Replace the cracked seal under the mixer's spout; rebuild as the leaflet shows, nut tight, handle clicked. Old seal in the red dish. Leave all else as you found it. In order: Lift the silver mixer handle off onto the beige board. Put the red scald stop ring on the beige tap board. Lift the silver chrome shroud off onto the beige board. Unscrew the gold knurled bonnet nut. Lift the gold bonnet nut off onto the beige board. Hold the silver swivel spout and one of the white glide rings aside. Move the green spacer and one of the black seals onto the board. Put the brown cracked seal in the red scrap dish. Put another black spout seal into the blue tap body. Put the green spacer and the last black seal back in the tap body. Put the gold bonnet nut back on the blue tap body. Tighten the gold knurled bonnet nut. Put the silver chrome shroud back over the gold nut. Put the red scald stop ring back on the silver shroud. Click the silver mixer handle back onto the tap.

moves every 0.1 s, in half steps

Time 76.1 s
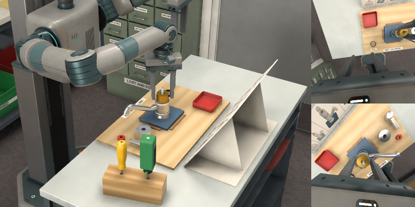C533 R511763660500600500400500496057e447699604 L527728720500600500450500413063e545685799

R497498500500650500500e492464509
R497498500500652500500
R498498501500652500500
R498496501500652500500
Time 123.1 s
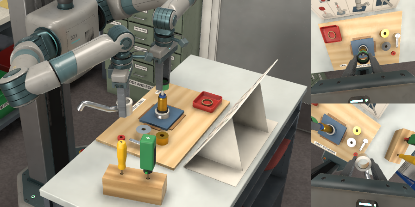C533 R478747613502600500487500401053e401705584 L511752660500600500450500413043e534688742

L500562503
L500556503
L500552503
L497552503
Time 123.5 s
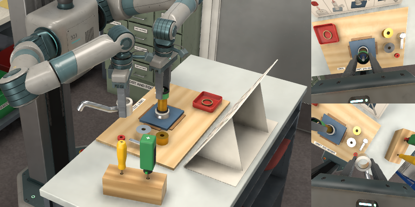C533 R478747613502600500487500401053e401705584 L511762660500600500450500413043e536693742

L498558504
L498562504
L500554503
L500540503
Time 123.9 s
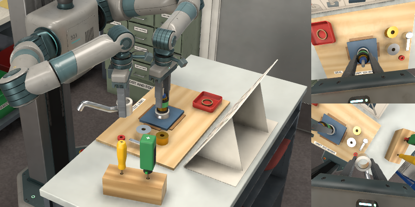C533 R478747613502600500487500401053e401705584 L511771660500600500450500413043e537699741

L498522501
L500510503
hold
hold
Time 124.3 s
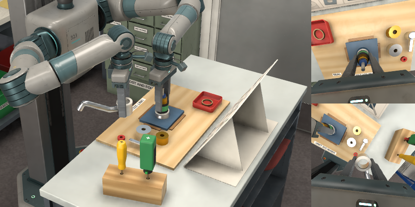C533 R478747613502600500487500401053e401705584 L511774660500600500450500413043e538701741

hold
L500498503500500500515
hold
hold
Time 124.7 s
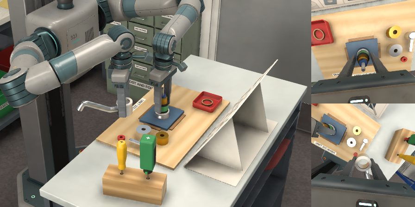C533 R478747613502600500487500401053e401705584 L511774660500600500450500413058e538701741

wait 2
L498486504
L500470503
L500444503e490468503
L498420501
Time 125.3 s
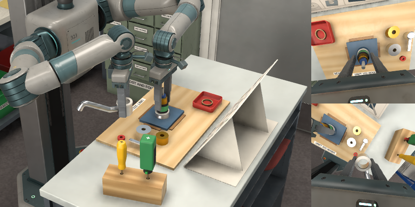C533 R478747613502600500487500401053e401705584 L511771660500600500450500413058e537699741

L498402501
L497394503
L500394506
R501496504 L502398512
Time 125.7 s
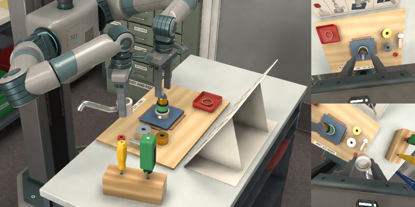C533 R478747613502600500487500401053e401705584 L511755660500600500450500413058e534690742

R507496515 L510420533
R517496530 L518442561
R536496558 L528464592e529480583
R554496583 L537476615e537486605
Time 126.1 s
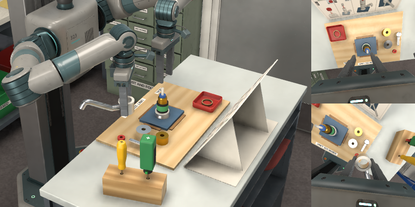C533 R481747616502600500487500401053e405704585 L513745667500600500450500413058e536685749

R568496605e597474531 L542482627
R577496616e609472539 L541486633500500500500
R579496622e615472547 L541486633
R581496623e616472554 L540486634
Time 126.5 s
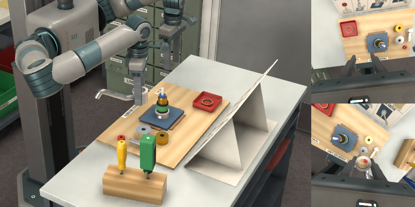C533 R492747633501600499487500401053e421700590 L520742687500600499450499413058e542683769

R581498623e616476559 L541486633
R579498622e612478565 L541486633
R573502611 L539486627
R563512596 L534488618
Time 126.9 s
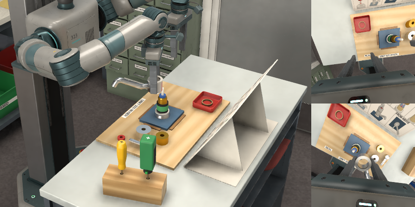C533 R505747652501600499487500401053e439696600 L527740708500600499450499413058e545685790

R543536566 L526490593
R522560539 L519494565
R507574515 L510496536
R501576504
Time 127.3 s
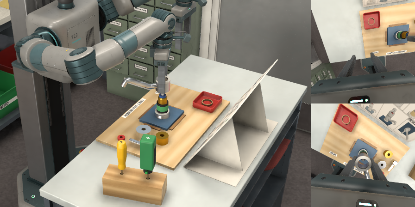C533 R511755660502600499487499401053e447699604 L531739720500600499450499413058e545688803

R497564500e505536490
R496548501500500500500e502526493
R496528501e502516496
Re502508499
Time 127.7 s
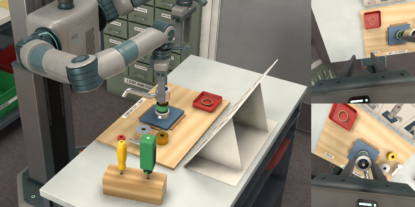C533 R511764660502600500487500401053e448704603 L532739721500600500450500413058e545688803

hold
hold
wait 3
R497498500 L497498500
R496498498 L496498498
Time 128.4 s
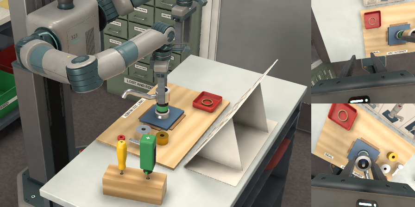C533 R511765660502600500487500401053e448704603 L532739721500600500450500413058e545688803

hold
hold
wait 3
R497500500
R497504500
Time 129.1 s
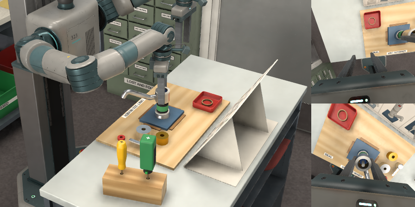C533 R511765660502600500487500401053e447704603 L531739720500600500450500413058e545688803

R497506500
R497506500
R498506501
R498504501
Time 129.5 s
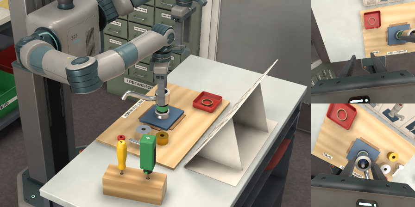C533 R511767660502600500487500401053e447705602 L531739720500600500450500413058e545688803

R498504501
R497504500
R497506500
R497506500
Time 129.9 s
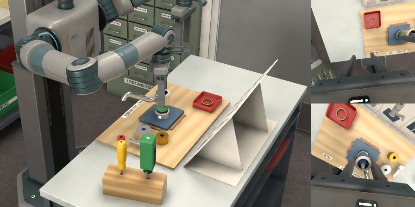C533 R511768660502600500487500401053e448706602 L531739720500600500450500413058e545688803

hold
R497504500
R496504501
R496504501
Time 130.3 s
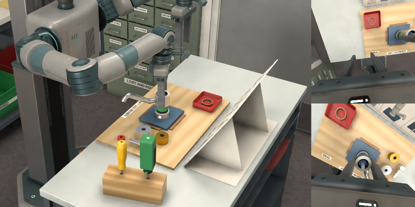C533 R511769660502600500487500401053e448707602 L531739720500600500450500413058e545688803

R498506501
R498508501
R498510501
R497512500
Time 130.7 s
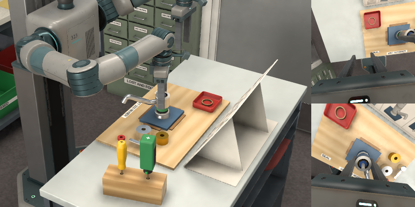C533 R511770660502600500487500401053e448708602 L531739720500600500450500413058e545688803

R497512500
R497512500
R497510500
R497510500
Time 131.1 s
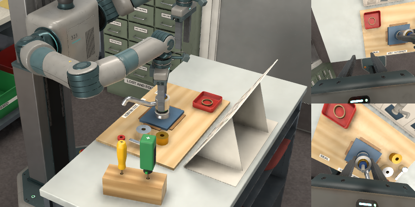C533 R511773660502600500487500401053e448709602 L531739720500600500450500413058e545688803

R497508500
R496508501
R497506503
R498506501
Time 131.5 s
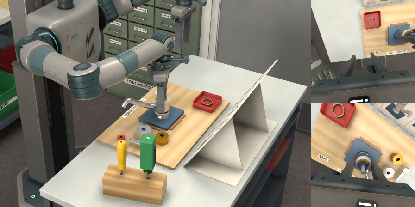C533 R511775660502600500487500401053e448710602 L531739721500600500450500413058e545688803

R498506501
R497506500
hold
R497500500
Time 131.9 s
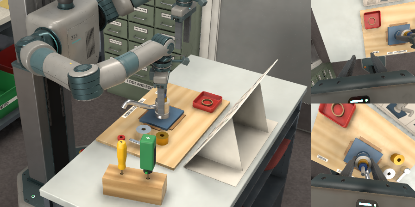C533 R511776660502600500487500401053e448711601 L531739720500600500450500413058e545688803

hold
hold
R498498501500486500500
R498496501498474501500
R497496500498462501500
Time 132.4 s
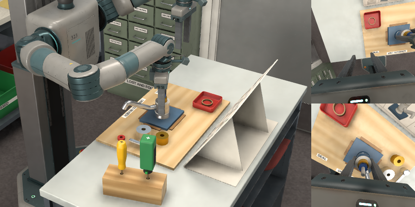C533 R511776660502600500493500400053e448712601 L531739721500600500450500413058e545688803

R497498500500460500515
R497500500500470500500
hold
hold
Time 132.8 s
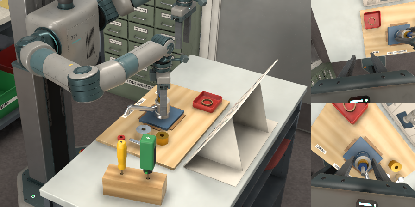C533 R511776660502600500511500401068e448713601 L531739720500600500450500413058e545688803

R498496501 L497498500
R498484501e500486503
R498468501
R497442500
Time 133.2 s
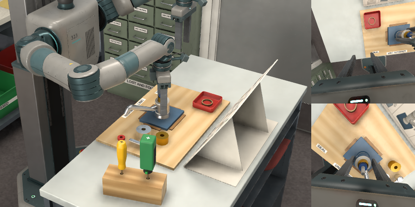C533 R511775660502600500511500401068e448711601 L531739720500600500450500413058e545688803

R496418501
R496400501500500503500
R498392501
R497392500
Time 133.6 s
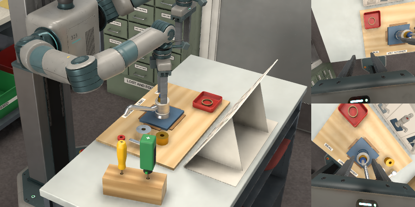C533 R511761660501600500511500401068e448704603 L531739720500600500450500413058e545688803

R499398496e497446518
R498420476
R497446450
R496476415501502502500
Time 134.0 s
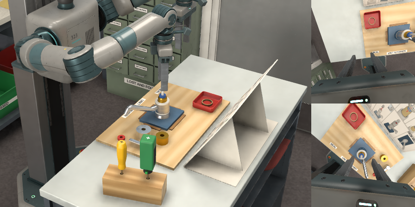C533 R511747657501600500512500401068e446696604 L531739721500600500450500413058e545688803

R495500389
R493526375498504501500
R495548373498504501497e451538458
R496568383e455548459
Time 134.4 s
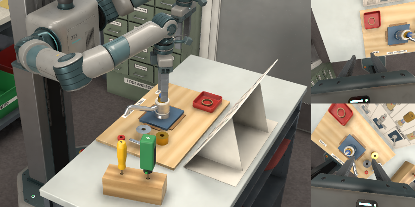C533 R511750639500600500510500401065e438701598 L531739720500600500450500413058e545688803

R496582393e461554463
R496596417499502498500e471558469
R496600440e479560476
R498588467
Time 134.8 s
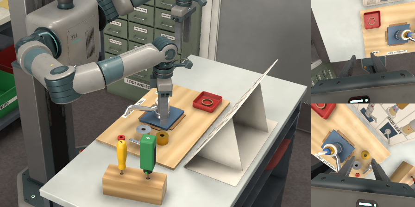C533 R510764624500600501509501400065e432709592 L531739720500600500450500413058e545688803

R498566486
R499536496
R497516500
hold
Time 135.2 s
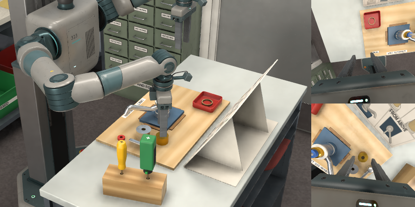C533 R510772622500600500509500400065e431714591 L531739720500600500450500413058e545688803

hold
hold
R498508501
R500520503
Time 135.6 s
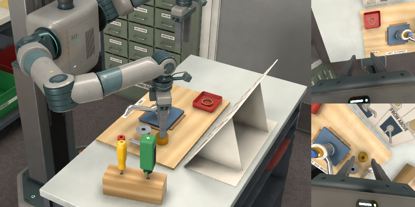C533 R510773622500600500509500400065e431714591 L531739720500600500450500413058e545688803

R500538503
R498550501
R498550501
R498542501
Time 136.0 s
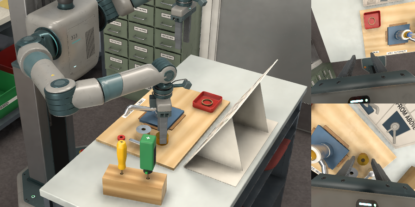C533 R510781622500600500509500400065e431718590 L531739720500600500450500413058e545688803

R497526503
hold
hold
R498500501500500500460
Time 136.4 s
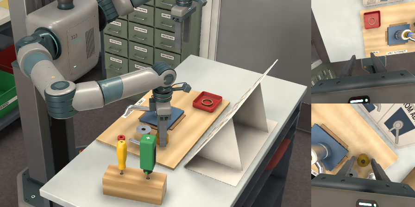C533 R510783622500600500509500400065e431720590 L531739720500600500450500413058e545688803

R498498501500500500460
R498498501500500500460
R498498501500500500490
R498496501500500500490
R498484501500498500490
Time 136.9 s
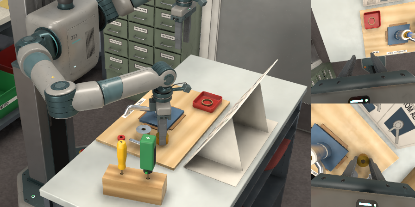C533 R510783622500600500509500400046e431720590 L531739720500600500450500413058e545688803

R498468501
R498434501500494500500
R498404501500490500500e506450510
R498378504500486500500
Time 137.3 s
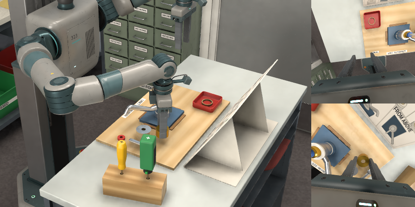C533 R510773622500600500512500401046e431716591 L531739720500600500450500413058e545688803

R499366508498484501500
R500368531500482500500
R499378558500480500500
R500400589500478500500
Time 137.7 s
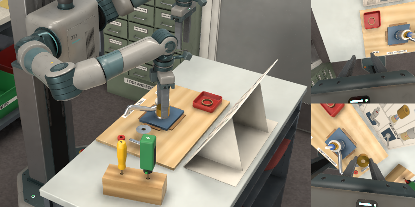C533 R511753627500600500522500402046e433706594 L531739720500600500450500413058e545688803

R501422612498476501500e545448541
R499446629498476501500
R500462636500476500500
R499482629500478500500
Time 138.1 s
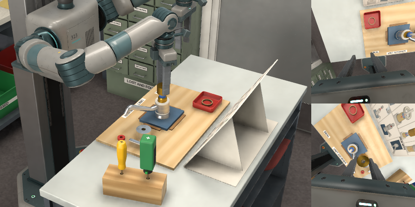C533 R511745647500600499535499406046e441698601 L531739720500600500450500413058e545688803

R499496613502480499500
R499512579
R499522548
R498520523
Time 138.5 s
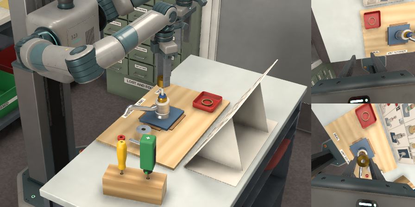C533 R511747660500600499541499409046e448697606 L531739721500600500450500413058e545688803

hold
R497502503
hold
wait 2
R496506498
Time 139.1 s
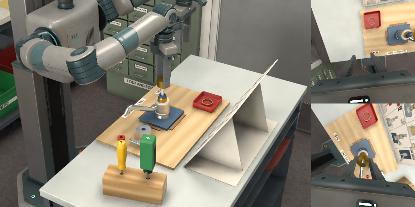C533 R511748660500600500541500409046e448698606 L531739720500600500450500413058e545688803

R494516500e500506497
R494534500e500516494
R496548501e502524493
R497554500
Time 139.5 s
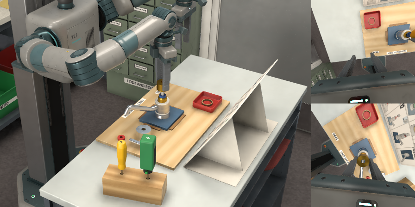C533 R511752660500600500541500409046e448700605 L531739720500600500450500413058e545688803

R497552500
R497542500
R498534501
R498526501
